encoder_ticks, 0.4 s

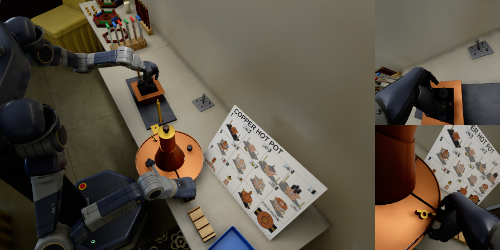R joints 104 46 -104 105 39 -53 8, 426 -353 828, 2 0 -100, 100 0 2, 37, tips 15 11 124, 15 83 126, 7 43 74, -10 40 66, -22 39 60. L joints 47 45 -76 107 12 -100 66, 495 211 922, 0 0 -100, -87 -50 0, 32, tips 15 -14 125, 15 -79 126, 7 -44 74, -10 -40 66, -22 -39 59. Torso joints 599. Base. Camera 287 -706 1741, 25 57 -79, 91 -41 -1
3226,2566,870,3247,2489,1440,2143,37,15,11,124,15,83,126,7,43,74,-10,40,66,-22,39,60,2578,2565,1183,3270,2180,913,2802,32,15,-14,125,15,-79,126,7,-44,74,-10,-40,66,-22,-39,59,599,0,0,2048

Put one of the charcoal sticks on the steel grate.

3226,2566,870,3247,2489,1440,2143,37,15,11,124,15,83,126,7,43,74,-10,40,66,-21,39,60,2589,2544,1163,3258,2160,939,2804,26,15,-20,124,15,-73,125,7,-44,74,-10,-41,66,-21,-40,59,599,0,0,2048
